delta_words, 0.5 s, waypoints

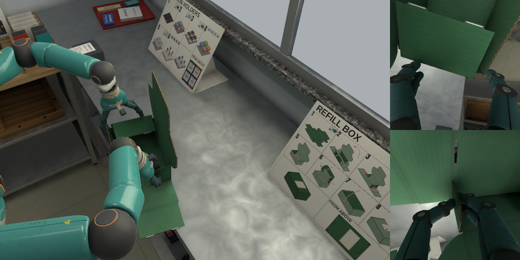R -125 898 663, 29 90 31, -40 -18 90, 0, tips 0 -5 143, 12 8 147, -12 8 147. L -265 853 873, 7 99 13, -85 13 -51, 124, tips 0 70 147, 12 -72 146, -12 -70 147. Base. Camera 948, 0 72 70, 100 0 0

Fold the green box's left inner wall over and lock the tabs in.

R down 5 near 2 tipnear 1 open 1t500517491i500482491m500480490 L right 11 near 10 tipaway 1 cw 1 close 53t500470502i500526504m500524503 B500500500
